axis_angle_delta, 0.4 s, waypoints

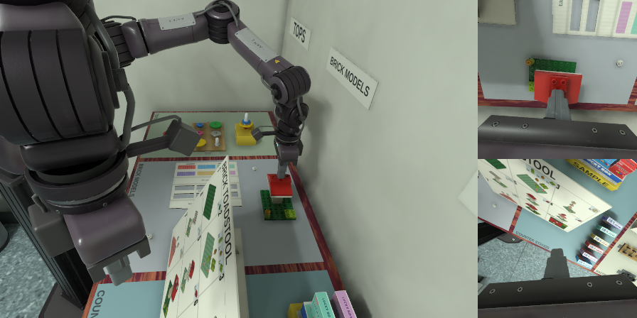R 515 -201 359, 0 0 -100, 91 -42 0, 0. L 538 341 116, 0 0 -100, -50 87 0, 0. Base. Camera 699 -300 642, -34 73 -59, 89 45 4

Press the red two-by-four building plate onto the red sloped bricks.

right position: 0.1 0.1 0.1; rotation: -0.68 -0.74 -0.02 0.1; gripper: 0.1
left position: 0.0 0.0 0.0; rotation: -0.98 0.13 -0.17 0.3; gripper: 0.1
base: 0.0 0.0 0.0
